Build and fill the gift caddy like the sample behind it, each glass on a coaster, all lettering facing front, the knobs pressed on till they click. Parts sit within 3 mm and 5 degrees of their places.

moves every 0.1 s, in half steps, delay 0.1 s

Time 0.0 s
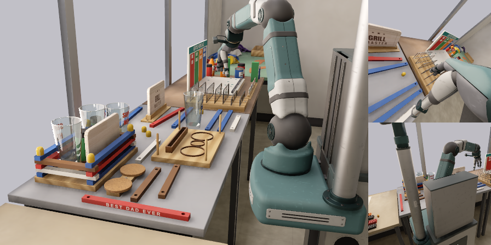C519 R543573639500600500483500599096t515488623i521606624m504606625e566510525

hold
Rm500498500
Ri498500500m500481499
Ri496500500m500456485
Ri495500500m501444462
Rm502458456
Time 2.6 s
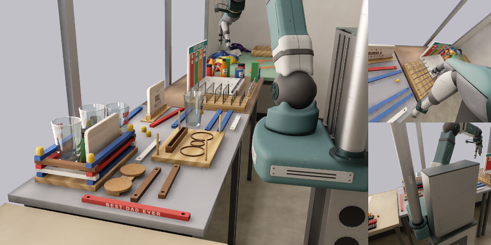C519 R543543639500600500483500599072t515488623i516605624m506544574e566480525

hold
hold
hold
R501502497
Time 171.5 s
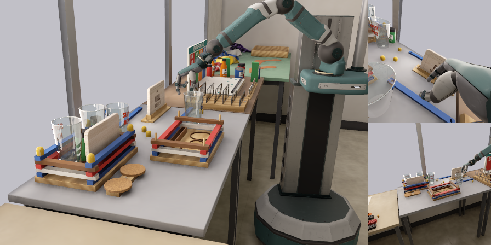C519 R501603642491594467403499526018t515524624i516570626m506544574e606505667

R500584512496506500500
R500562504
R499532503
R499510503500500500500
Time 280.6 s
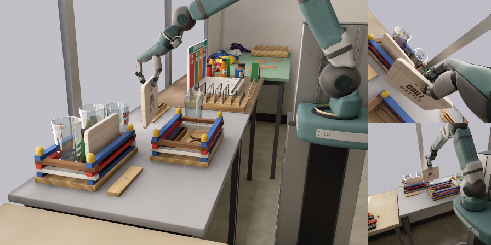C519 R476565548500600504402499519008t516535624i524558626m507558625e584478525

R577500548499516503500
R575502545499514503500
R560510533501512502500
R540518523500508500500
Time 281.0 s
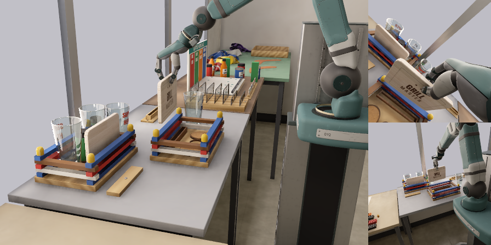C519 R491566557497600504404496529008t516535624i524558626m507558625e595474524

R519514514
hold
hold
hold
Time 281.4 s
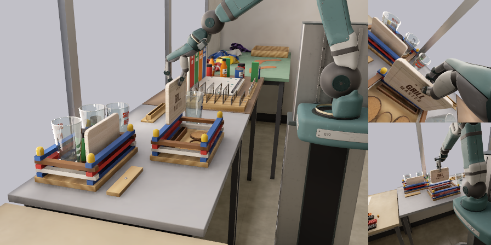C519 R493568558498600504405497531008t516535624i524558626m507558625e596474524

hold
hold
hold
hold
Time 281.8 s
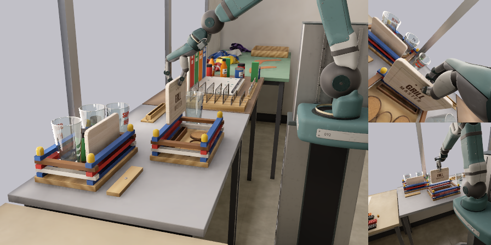C519 R493568559498600504405497531008t516535624i524558626m507558625e596474524

hold
R502516503501500502500
R503536505502502503500
R502552503
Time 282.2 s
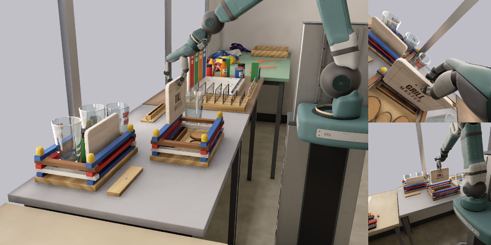C519 R494570559497600505405496531008t516535624i524558626m507558625e594474525

R501558502
R500552500
R500540500
R500520500
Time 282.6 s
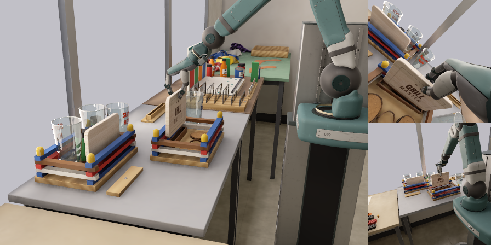C519 R494582560497600505405495531008t516535624i524558626m507558625e588477527

hold
R502500499
hold
hold
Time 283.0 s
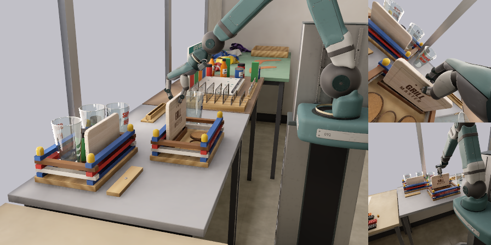C519 R494584560496600505405495531008t516535624i524558626m507558625e588477528

R500504496501498502500
R500510496
R499516498501498502500
R499516498
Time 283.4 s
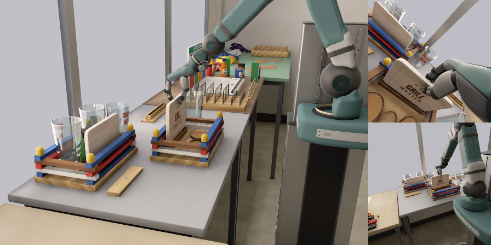C519 R493585559496600505405494530008t516535624i524558626m507558625e587477528

R500508500
hold
hold
hold
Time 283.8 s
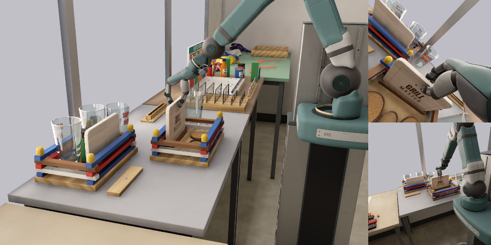C519 R493587559495600506405494530008t516535624i524558626m507558625e586478528

R500512500
R500524500t502508498i499495498m499496498
R500520500t501503499i500498499m500499499
Rt500499500i500501500m500501500
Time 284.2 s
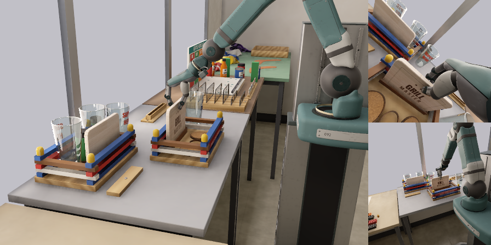C519 R493591559495600506405494530008t516535624i524558626m506558625e584479529

R502500499500500500500t500497500i500503500m500503500
Rt500495500i500505500m500505500
Rt500491500i500510500m500509500
Rt500494500i499508500m500507500
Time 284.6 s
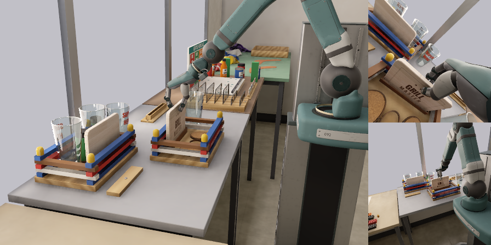C519 R493591559495600506405494530016t516531624i525562625m506562625e584479529

hold
Rm500501500
hold
hold
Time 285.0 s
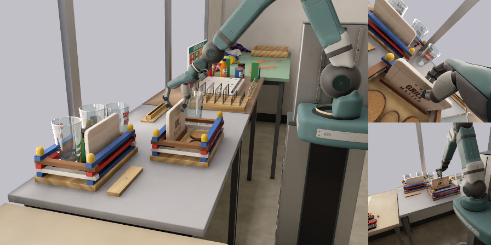C519 R494591559495600506405494530027t515526624i524568625m507568625e584479529

R500496500i500499500
R500474500
R497454499t500493500i500506500m500506500
R483456503t500481500i500518500m500518500
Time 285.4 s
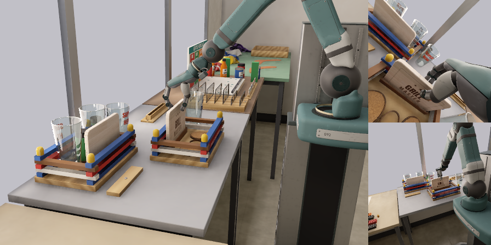C519 R493586559495600506405494530029t515525624i523569626m507569625e587477528

R463470507499500498500t500471500i500529500m500529500
R433484512498500497500t500471500i500526500m500529500
R410492516496500497500
R400498514i500507499
